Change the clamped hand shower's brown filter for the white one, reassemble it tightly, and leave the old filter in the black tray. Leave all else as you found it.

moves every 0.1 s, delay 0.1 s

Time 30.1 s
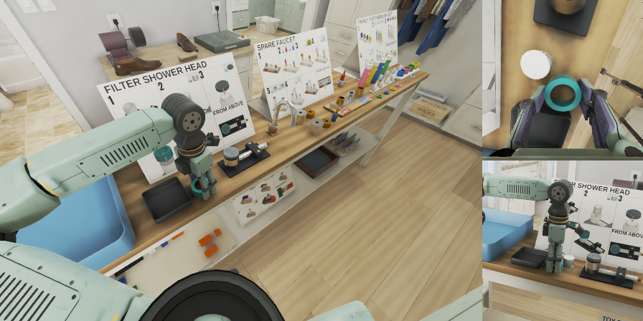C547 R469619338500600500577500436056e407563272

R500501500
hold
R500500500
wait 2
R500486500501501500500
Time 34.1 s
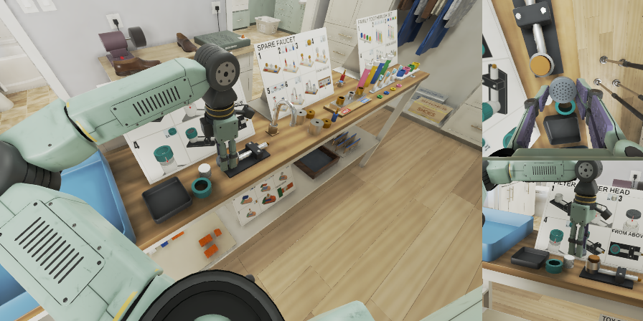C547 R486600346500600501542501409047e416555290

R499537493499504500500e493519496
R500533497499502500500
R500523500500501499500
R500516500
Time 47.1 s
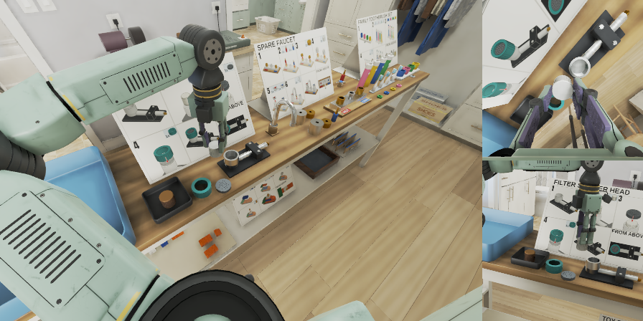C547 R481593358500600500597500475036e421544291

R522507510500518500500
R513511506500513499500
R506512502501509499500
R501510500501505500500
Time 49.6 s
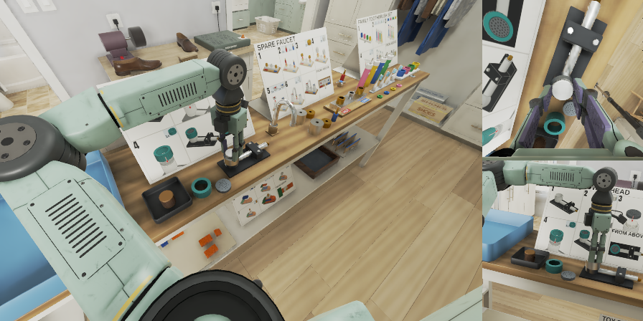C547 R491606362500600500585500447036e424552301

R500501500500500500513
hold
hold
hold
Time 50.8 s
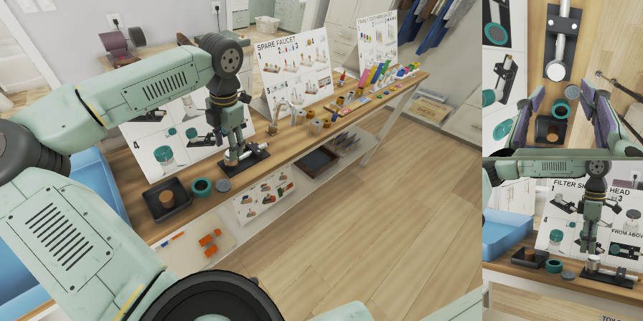C547 R488597354500600500567500426062e422549296

R492509473500518500500
R493518476499518500500
R495526481499517500500
R498528489499512500500
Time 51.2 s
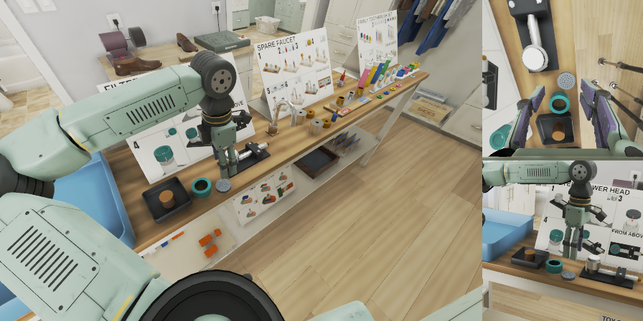C547 R486603343500600500545500411062e415556289

R499526495500507500500
R500520499500504500500
R500514500500503500500
R500508500
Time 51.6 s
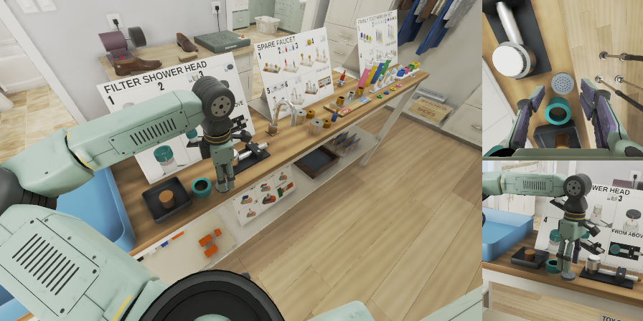C547 R485612341500600500536500407063e413562287

R500506500
hold
hold
hold
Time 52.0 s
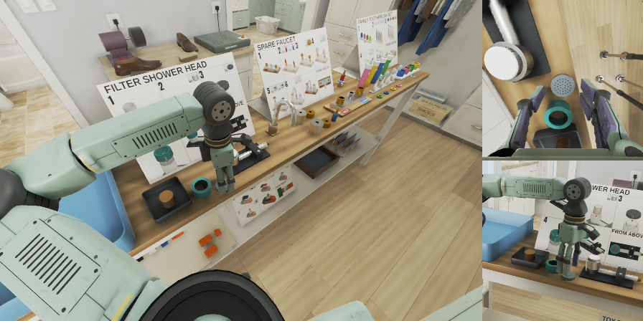C547 R485615341500600500535500406063e413564287

R500506500
R500512500
R500513499
R499509499
R499506500
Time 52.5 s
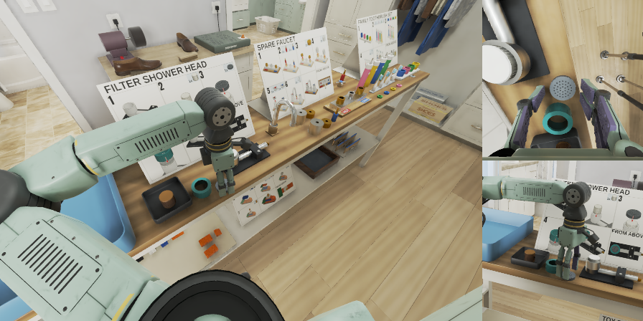C547 R485618341500600500535500406063e413565287

R500505500
hold
hold
R500500500500501500479
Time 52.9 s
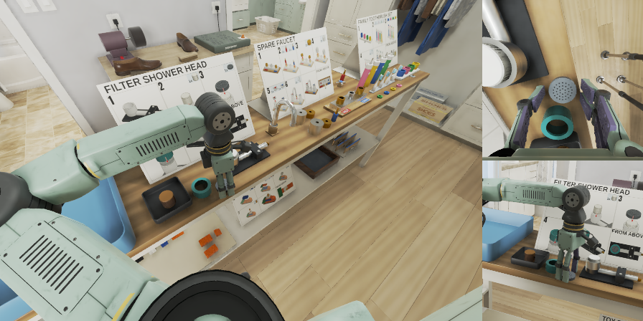C547 R485620341500600500535500406063e412566287

hold
hold
hold
hold
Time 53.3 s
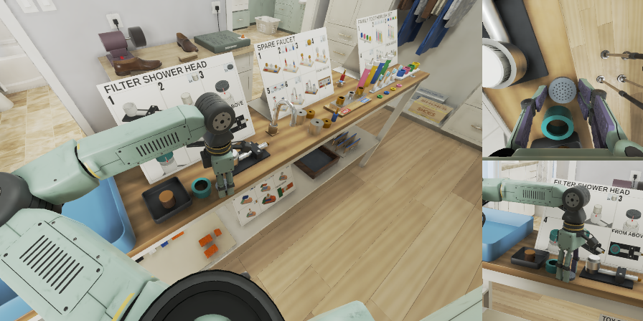C547 R485620341500600500534500406051e412566287

hold
hold
hold
R500487500500499500500
R500473501500498500500
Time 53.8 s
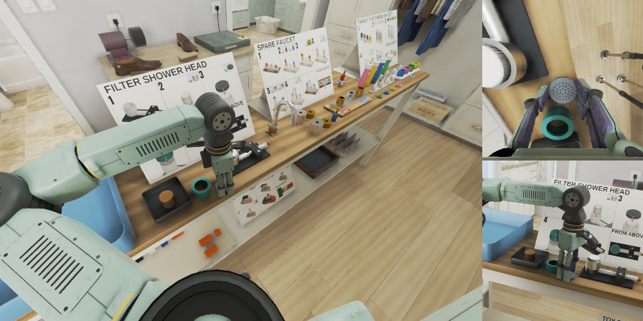C547 R485620341500600500534500406047e412566287

R500461502500497500500
R502458506499496500500
R505463518499494501500
R509471530500491501500
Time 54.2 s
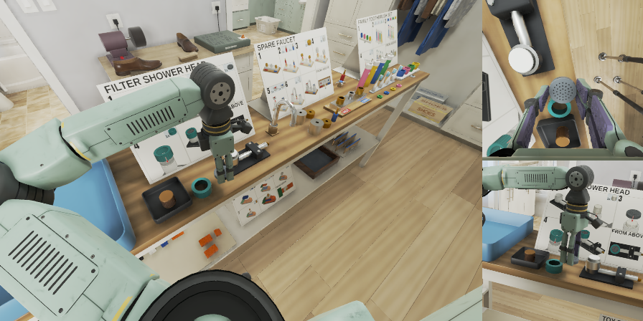C547 R485604343501600500539500408047e414559288

R511481538500490500500
R511491539500490500500
R508502531501491500500
R506510521501492500500
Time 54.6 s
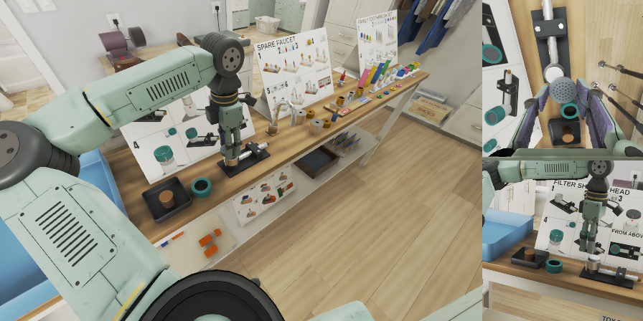C547 R490597358500600499552499414047e422552298

R502512510501495500500
R501511504
R500508500501499500500
R500505500
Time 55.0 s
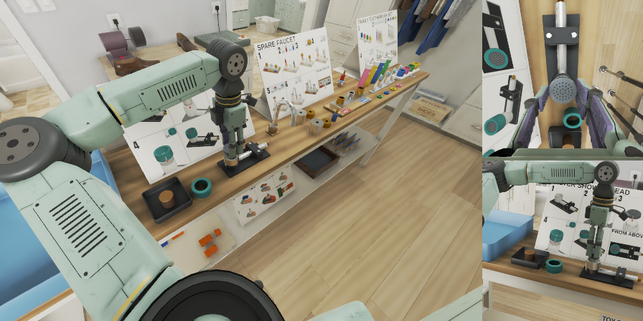C547 R491602362500600500557500418047e425553302

R500503500
hold
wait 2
R499501500
R499503500
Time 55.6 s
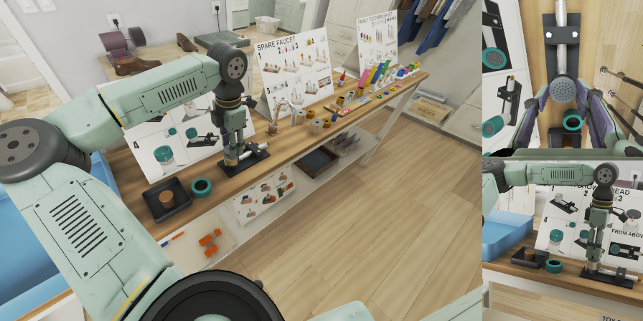C547 R491603362500600500557500418047e424554302

R499504500
R500505500
R500505500
R500505500
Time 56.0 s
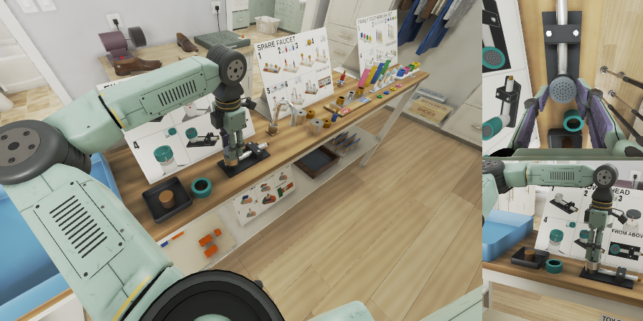C547 R490604362500600500557500418047e424554302

R500503500
R500501500
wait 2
R500501500500500500513
hold
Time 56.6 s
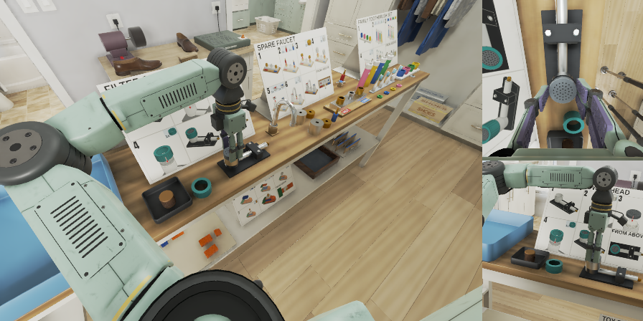C547 R491605362500600500557500418047e424555302

hold
hold
hold
hold
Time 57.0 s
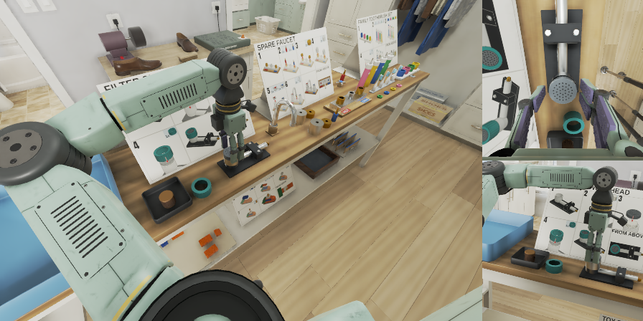C547 R491606362500600500557500418060e424555302

R500493500500499500500
R499480499500497500500e501495499
R493475492500495500511e496492491
R481482479500493500500
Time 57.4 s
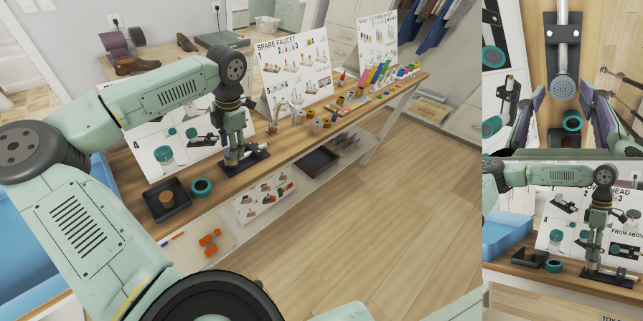C547 R490602362500600500559500419061e424554302

R472491468500492500500
R467499462500491500500
R467507462499491500500
R468514463499491500500
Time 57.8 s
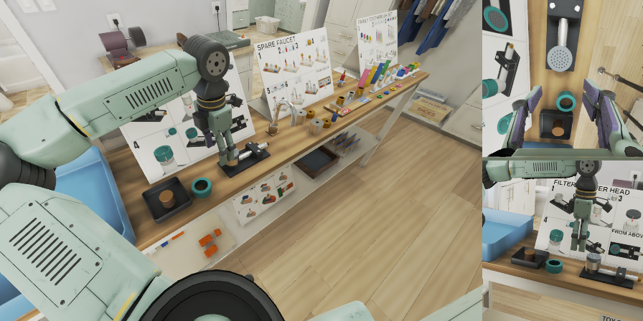C547 R480597350500600501568501426071e416552288

R475519472499493500500
R485522483499495500500
R493522492499496500500
R498517498
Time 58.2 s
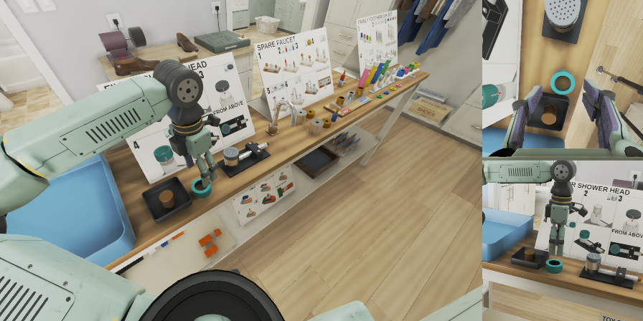C547 R470604338500600501575500434071e409557273

R500511500
R500507500500499500500
R500504500
hold
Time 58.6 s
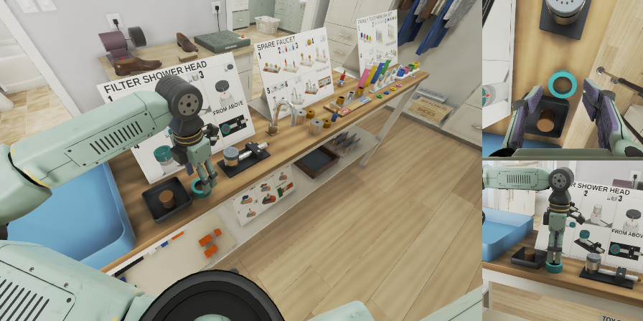C547 R469610338500600500577500436071e408559272

hold
R500508500
R500516500
R500519500
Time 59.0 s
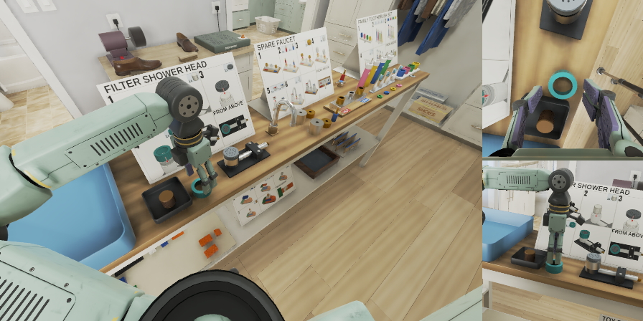C547 R469611338500600500577500436071e408560272

R500515500
R500511500
R500508500
R500506500
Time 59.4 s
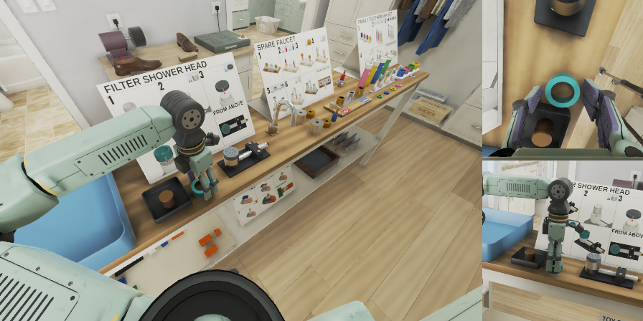C547 R469618338500600500577500436071e407563272

R500504500
hold
hold
R500500500500500500475
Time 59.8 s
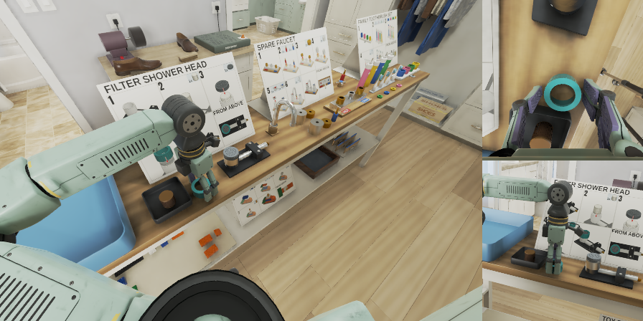C547 R469620338500600500577500436071e407564272

hold
hold
hold
hold
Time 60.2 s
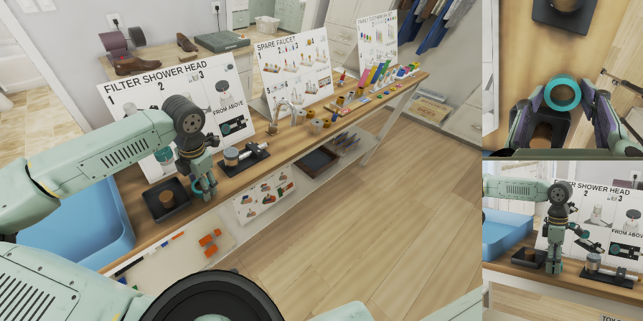C547 R469620338500600500577500436059e407564272

hold
hold
hold
R500486500500498500500
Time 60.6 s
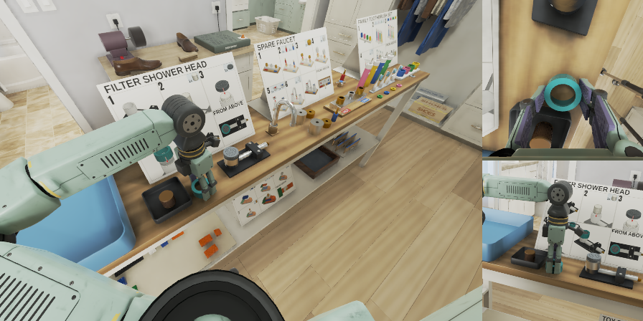C547 R469620338500600500577500436056e407564272

R500471500500495500500
R501459502500492500500
R504457505499489500500
R510462511499486500500
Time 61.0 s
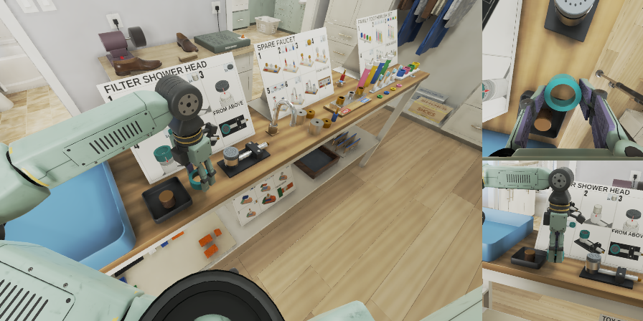C547 R469607338500600501582500443056e408558272

R516473518500483500500
R520485523500482500500
R522492525500481500500
R523495525500481500500
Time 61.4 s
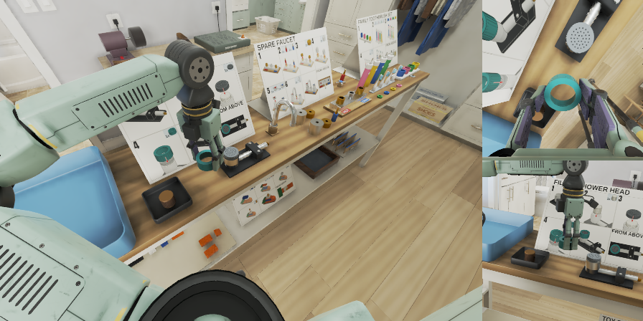C547 R476597346500600499594500465056e414548280

R523495525501481500500
R523496526501482500500e518496529
R521499524501482500500e515508530
R517505520500482500500e512510525
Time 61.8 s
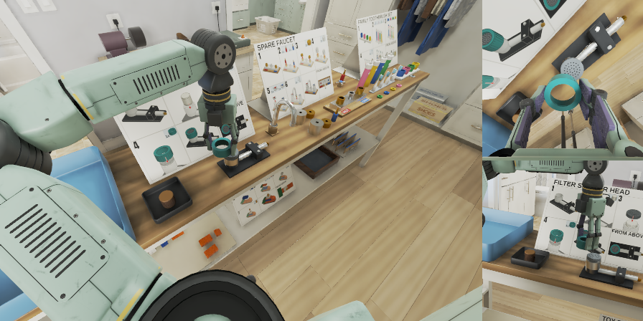C547 R486595357500600500600500492056e422543292

R512510514500484500500e509504515
R507511507501488500500e504502507
R503511503501491500500
R501509500500494500500
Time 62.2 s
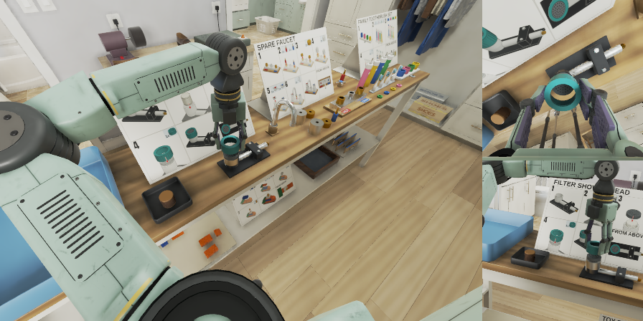C547 R491599362500600500599500513056e426546300

R500506500500497500500
hold
hold
R500500500
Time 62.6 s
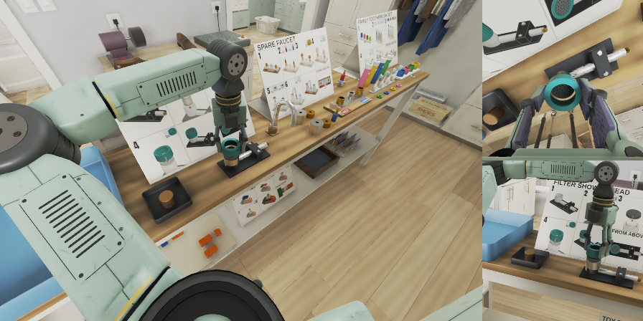C547 R491601362500600500598500518056e426547300

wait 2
R500502500
R499504500
R499506500
R500506500
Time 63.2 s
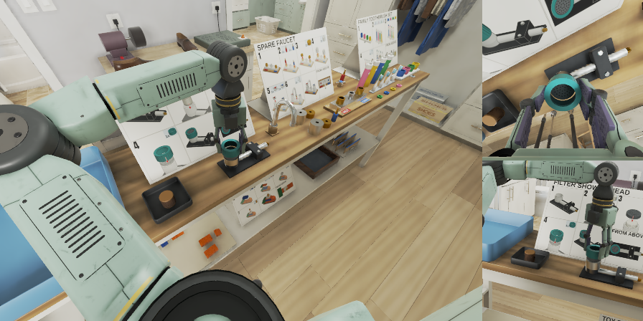C547 R490602362500600500598500518056e426547300

R500505499
R500505499
R500505500
R500505500
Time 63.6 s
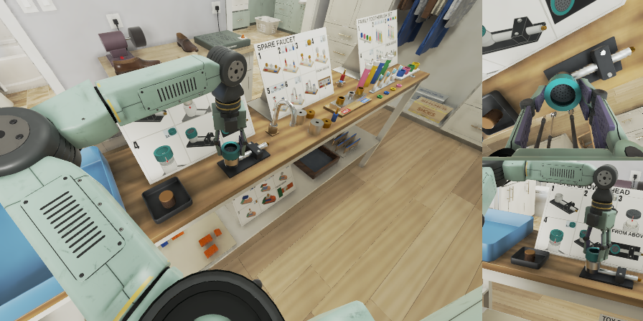C547 R490605362500600500598500518056e425548300

R500505500
R500505500
hold
hold
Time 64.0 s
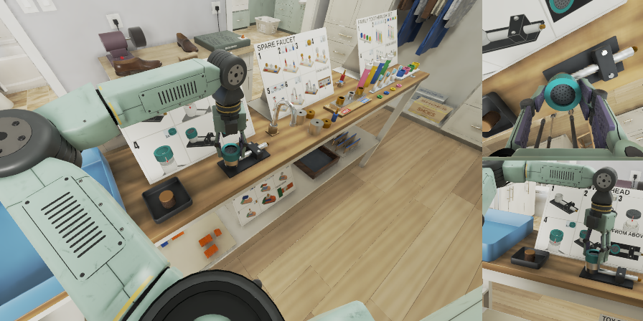C547 R491607362500600500598500517056e425549300

hold
R499501500500508500500
R499501500500517500500
R499501500500526500500
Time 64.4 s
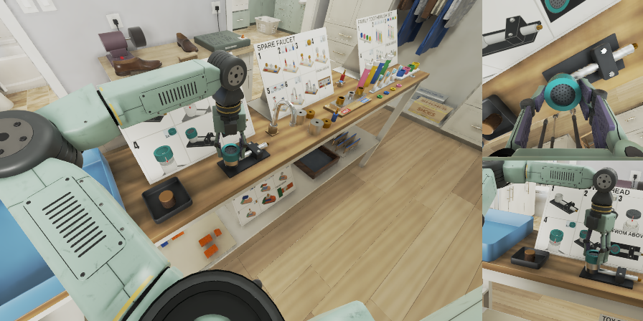C547 R491607362500600500600500510056e425549300

R500501500500534500500
R500502500500545500500
R499502500500552500500
R499502500500555500500
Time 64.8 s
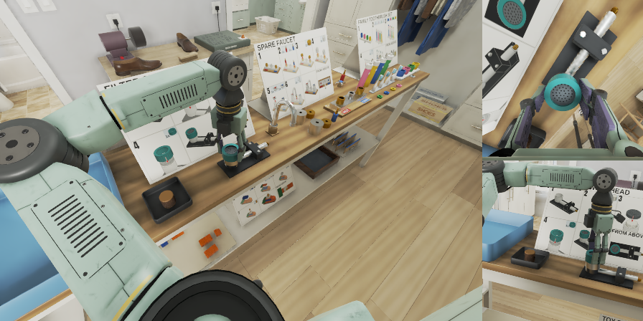C547 R491607362500600500590500457056e424553301

R499502500500556500500
R499502500500555500500
R500502500500555500500
R499502500500555500500e500507502
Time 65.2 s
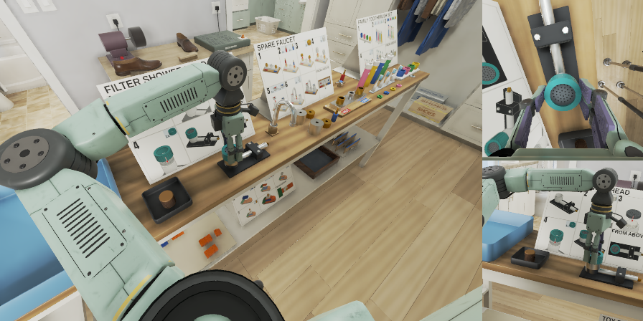C547 R491607362500600500532500405056e424559303

R499502500500556500500e500498499
R499502500500555500500
R499502500500556500500
R499502500500555500500e500498499
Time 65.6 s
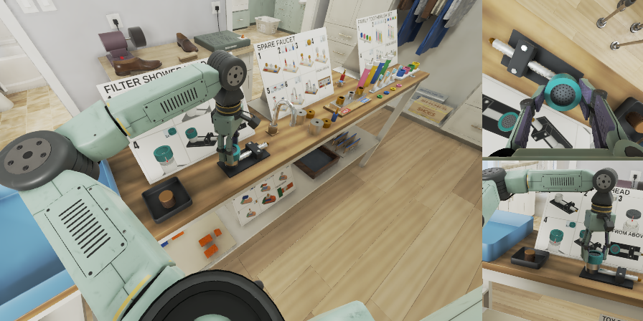C547 R491607362500600500453500412056e423560303

R499502500500555500500
R499502499500556500500
R499502500500555500500e499500499
R499502500500556500500e500494498
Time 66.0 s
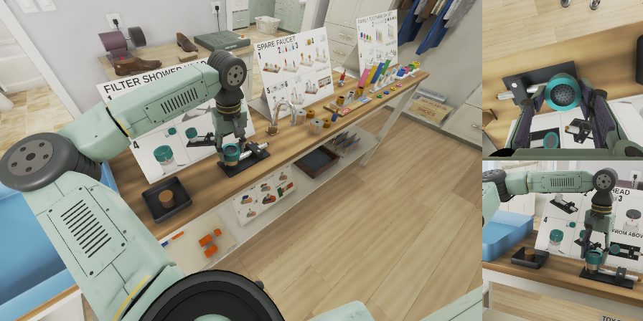C547 R491607362500600500404500472056e424562304

R499502500500555500500
R499502500500556500500
R499502500500552500500
R499501500500533500500
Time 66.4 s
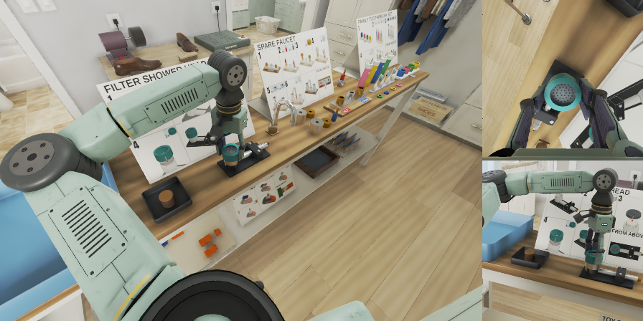C547 R491607362500600500413500549056e424562304

R499501500500513500500
hold
hold
R499501500500499500511
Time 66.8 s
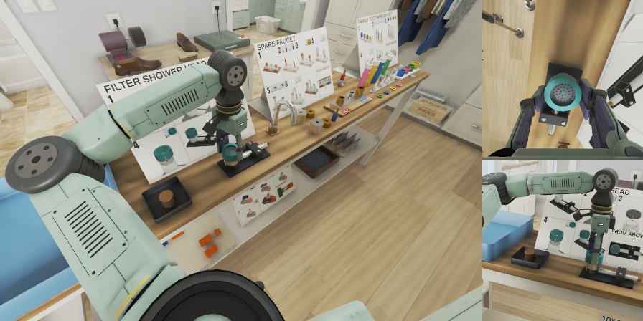C547 R491607362500600500424500565056e424564305

R499501500500495500500
R499501500500477500500
R500500500500458500500
R500500500500449500500
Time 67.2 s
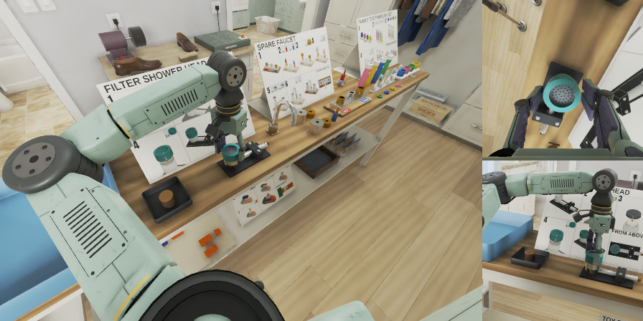C547 R490607362500600500411500546067e423563304

R500500500500448500500
R500499500500447500500
R500499500500446500500
R500500500500448500500
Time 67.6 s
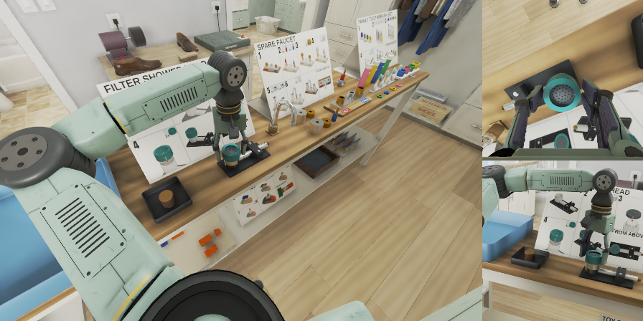C547 R491607362500600500404500472067e424558303

R500500500500447500500
R500500500500447500500
R500499500500448500500
R500500500500446500500
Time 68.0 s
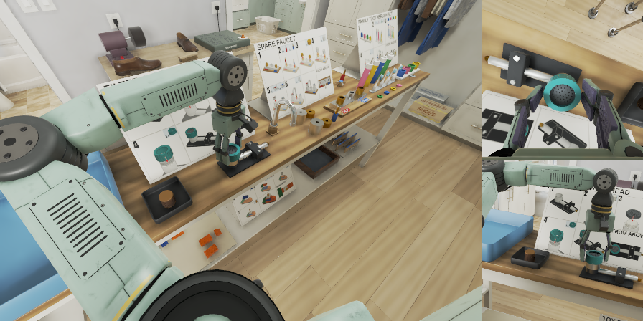C547 R491607362500600500451500413067e424552301

R500500500500447500500e501491497
R500500500501447500500e499498498
R500500500501447500500e499500499
R500500500500448500500e499504501
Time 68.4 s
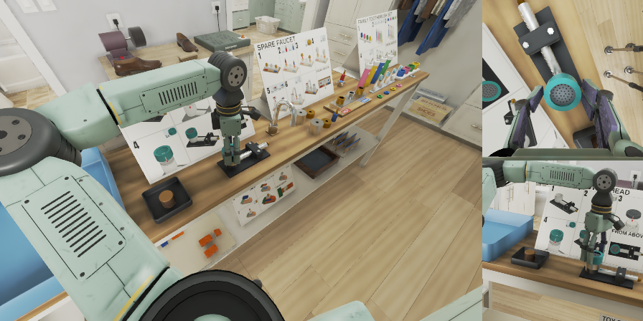C547 R491607362500600500527500404067e425548300

R500500500500448500500
R500500500500448500500e500500500
R500499500500448500500e499503500
R500500500500448500500
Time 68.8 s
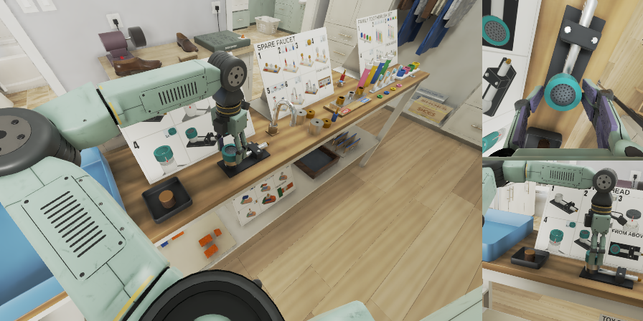C547 R491607362500600500586500449067e425548300

R500500500500446500500e500500500
R500499500500448500500e499502501
R500500500500448500500e500499500
R500500500500447500500e500502501
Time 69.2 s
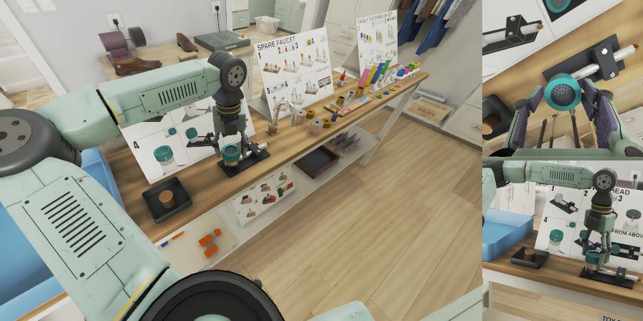C547 R491607362500600500597500524067e425549300

R500500500500447500500
R500500500500448500500e500500500
R500500500500449500479e499504501
R500500500500467500500
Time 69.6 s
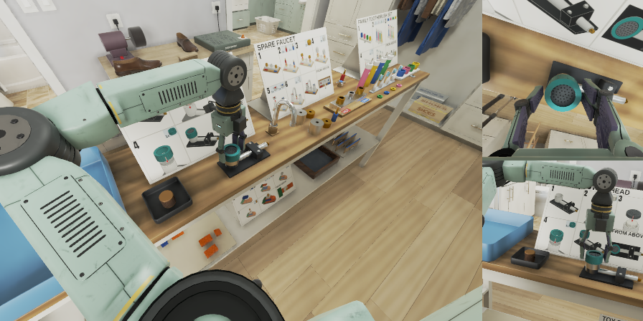C547 R491607362500600500552500585067e425548300

R500500500500486500500
R500500500500498500500
R500500500500508500500
R500500500500526500500
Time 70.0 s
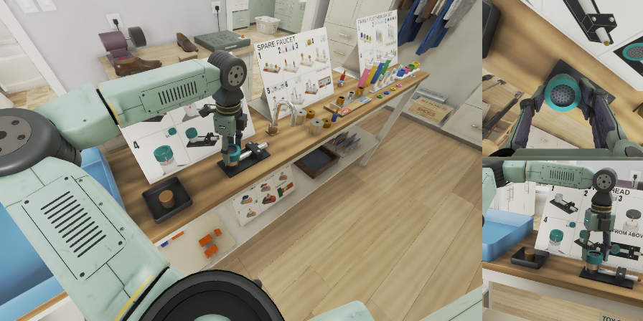C547 R490607362500600500535500594056e425548300

R500500500500543500500
R500500500500551500500
R500500499500552500500
R500500499500553500500
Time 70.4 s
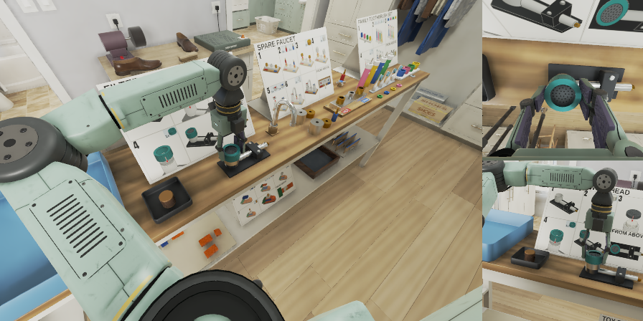C547 R491607362500600500583500556056e424553301

R500500499500552500500e498516504
R500500499499553500500
R500500499499552500500
R499500499500554500500e500504501
